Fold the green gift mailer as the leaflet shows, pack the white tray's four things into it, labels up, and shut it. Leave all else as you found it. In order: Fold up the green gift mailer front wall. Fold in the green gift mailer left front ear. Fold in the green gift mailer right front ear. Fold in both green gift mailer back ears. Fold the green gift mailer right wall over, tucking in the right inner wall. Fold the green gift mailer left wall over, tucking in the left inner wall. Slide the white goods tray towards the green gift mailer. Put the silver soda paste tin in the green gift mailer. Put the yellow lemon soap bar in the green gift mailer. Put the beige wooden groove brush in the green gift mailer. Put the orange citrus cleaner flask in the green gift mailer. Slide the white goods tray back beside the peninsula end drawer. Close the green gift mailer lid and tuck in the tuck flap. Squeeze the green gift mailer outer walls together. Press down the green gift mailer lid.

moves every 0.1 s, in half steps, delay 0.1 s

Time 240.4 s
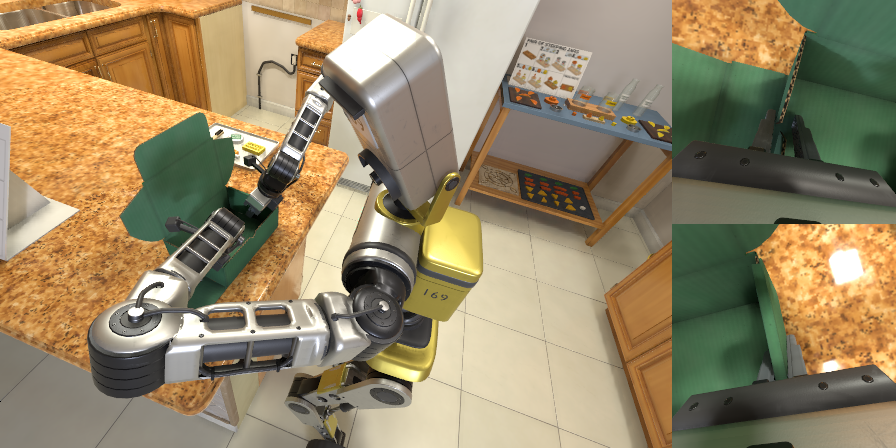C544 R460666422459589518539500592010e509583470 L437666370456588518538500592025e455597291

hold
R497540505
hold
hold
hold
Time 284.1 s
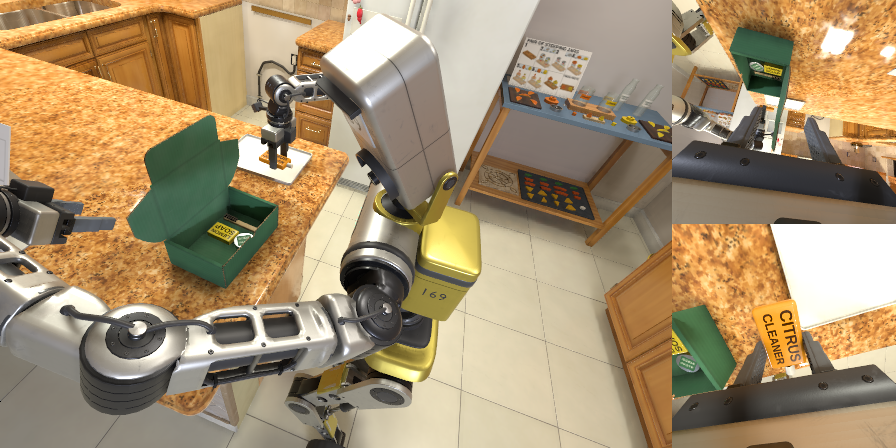C544 R476644454500600500540500592049e540592489 L411608351530564570408500540060e459589285

R476496397e429464463
R460500401e418468454
R454502402e416476449
R453504401e417480440
R453504401e418484434
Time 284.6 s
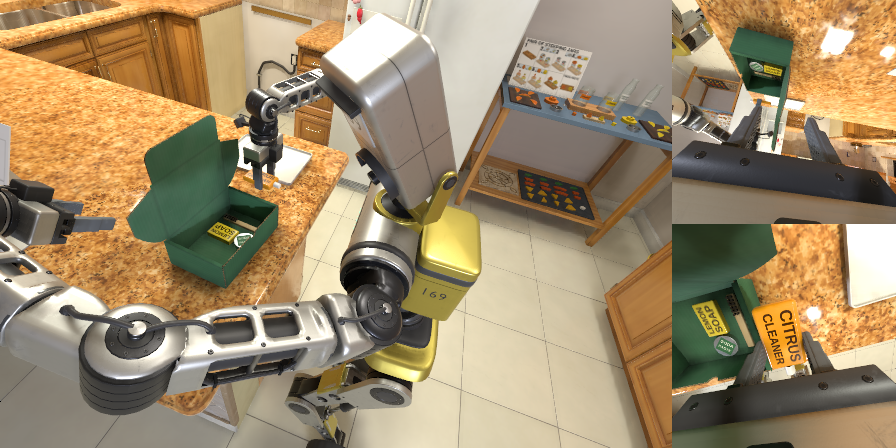C544 R468643427500600500540500592049e521584479 L411608351530565570408500540060e459589285

R452502403e424486428
R452502403499498502500
R454504402
R454502402
R453502404
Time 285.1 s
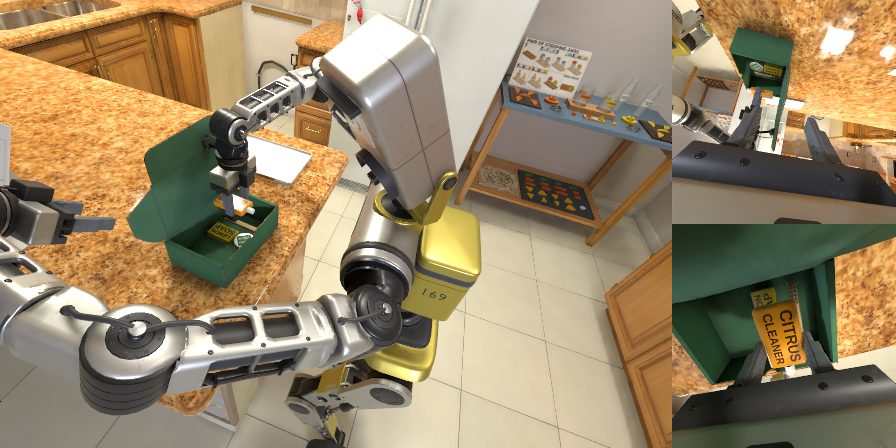C544 R455644401500600500539500592049e501581459 L411608351530565570408500540060e459589285

R453502404e452504405
R456504410e460506408
R472500443
hold
hold
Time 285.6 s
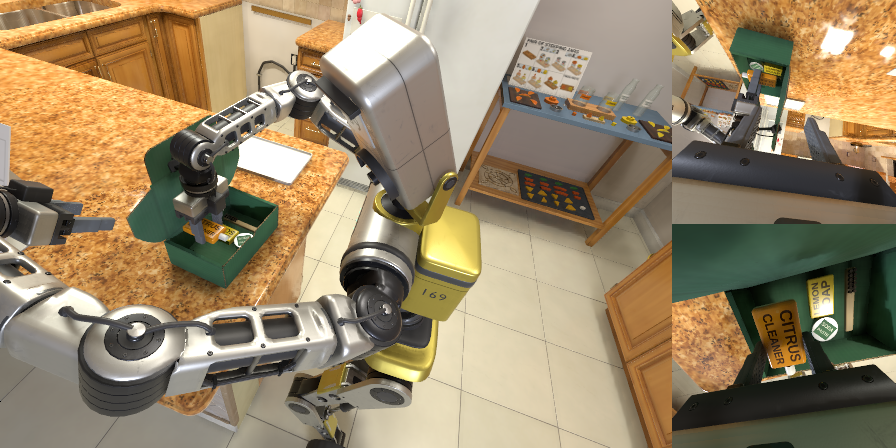C544 R445645380500600500539500592049e490583437 L411608350530564570408500540060e459589285

R500500504
hold
hold
hold
R501500503
hold
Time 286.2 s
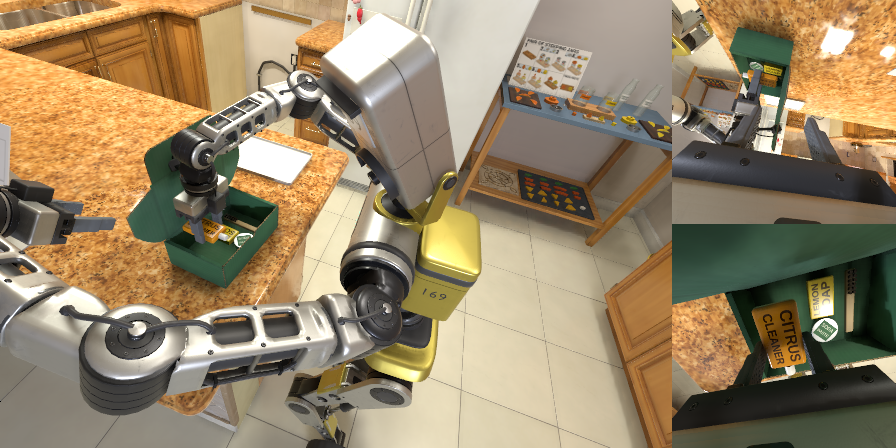C544 R445645380500600500539500592049e490583437 L411608351530565570408500540060e459589285

hold
hold
R495540501
R491578504
R491598504
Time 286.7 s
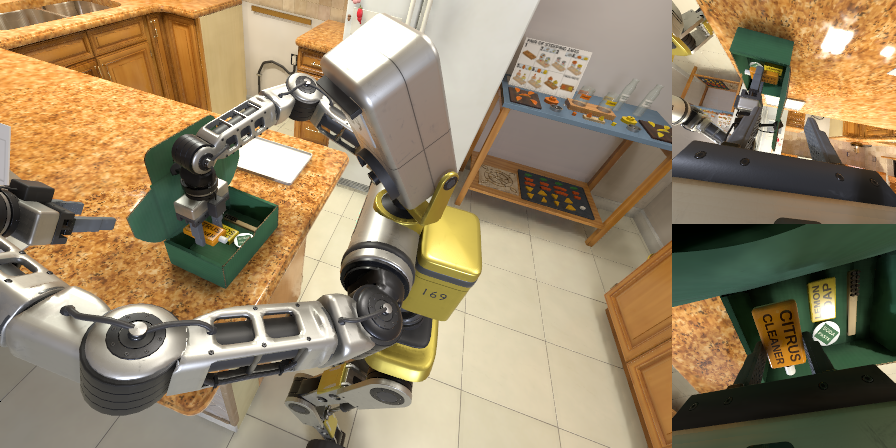C544 R445651381500600500539500592049e489584437 L411608351530565570408500540060e459589285

R493590503
R496566502
R497540501
R498518499
hold
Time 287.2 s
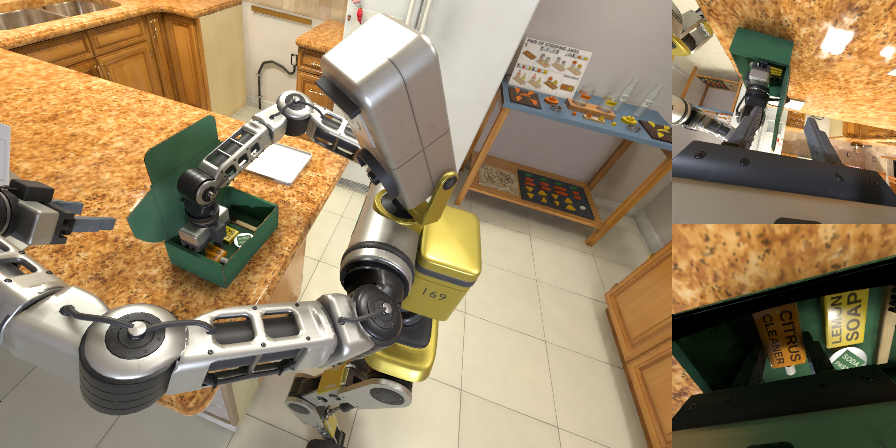C544 R443668382500600500539500592049e486595437 L411608351530565570408500540060e459589285

hold
R502502501500500500510
R502502501500500500509
hold
hold
R501494498
